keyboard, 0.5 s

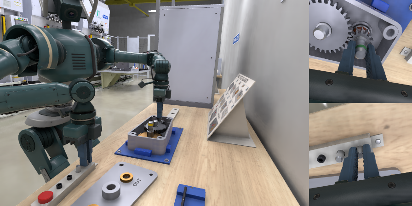R -193 301 492, 0 100 0, 29 0 96, 11. L 32 246 792, 0 100 0, 15 0 99, 19. Base. Camera 338, 1 24 97, 100 -3 0

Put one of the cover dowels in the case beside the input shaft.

R> x10 L> f1 z15
